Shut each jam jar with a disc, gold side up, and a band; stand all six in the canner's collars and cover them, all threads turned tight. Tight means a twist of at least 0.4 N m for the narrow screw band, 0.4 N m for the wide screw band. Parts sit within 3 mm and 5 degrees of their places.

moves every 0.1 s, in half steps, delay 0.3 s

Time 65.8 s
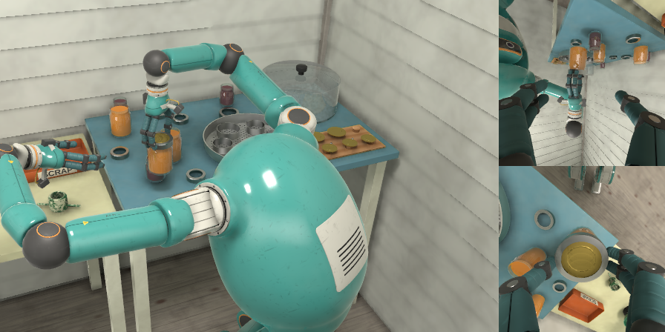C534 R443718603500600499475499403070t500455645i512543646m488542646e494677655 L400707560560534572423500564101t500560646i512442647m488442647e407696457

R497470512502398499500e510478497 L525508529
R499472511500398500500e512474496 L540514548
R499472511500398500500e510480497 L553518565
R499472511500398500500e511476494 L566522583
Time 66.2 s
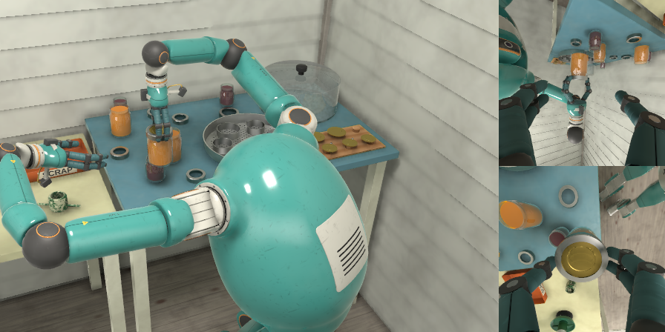C534 R443712605500600500551500414070t500455645i512543646m488542646e496672655 L403708563561534572423500564101t500560646i512442647m488442647e407697458

R497472512502398499500e508480494 L575524597
R498472514502398499500e509482495 L578526601
R498472514500402500500e506490498 L579526598
R498472514500426500500e502496499 L575526594
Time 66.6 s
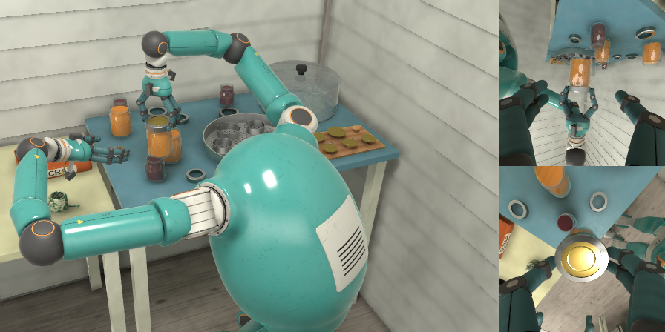C534 R443707608500600500596500474070t500455645i512543646m488542646e498668654 L417713581561534572424500565101t500560646i512442647m488442647e401702467

R499476511500454500500 L570524587
R499484506500478500500 L554518570
L539514551
L526510533
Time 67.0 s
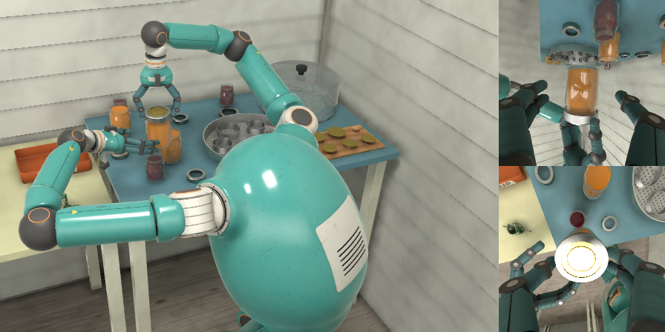C534 R442701611500600500596500529070t500455645i512543646m488542646e498666653 L434718602561534572424500565101t500560646i512442647m488442647e395707485

L516506521
L507502509
hold
hold
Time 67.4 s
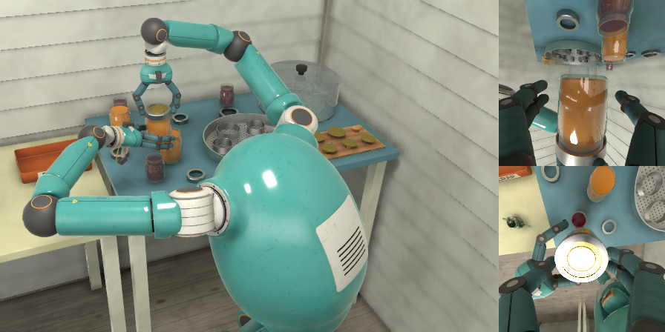C534 R442701611500600500595500532070t500455645i512543646m488542646e498666653 L440721610561534572424500564101t500560646i512442647m488442647e394707494

L501502504t500496500i500503500m500503500
L501502507t500488500i500511500m500511500
L499502506i500511500m500511500
L500500503i500511500m500511500
Lt500496500i500511500m500511500
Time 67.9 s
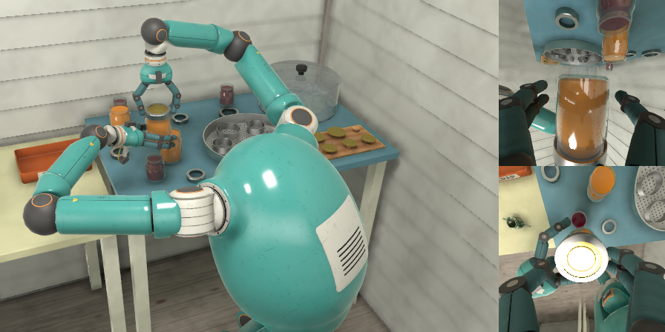C534 R442701611500600500595500532070t500455645i512543646m488542646e498666653 L441721611561534572423500564097t500557646i512443647m488443647e394707495

Lt500496500i500511500m500511500
Lt500495500i500510500m500510500
Lt500503500i500500499m500500499
Lt500489499i500509499m500509499
